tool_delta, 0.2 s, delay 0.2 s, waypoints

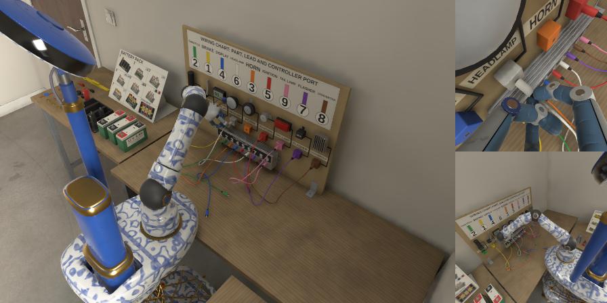R 8 1060 1399, 70 72 3, -36 40 -84, 18, tips 0 29 103, 9 7 135, -8 7 135. Base. Camera 1236, 0 66 75, 100 -1 0

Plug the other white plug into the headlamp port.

R502504487503499500482t500462529i503499497m496499497 B500500500
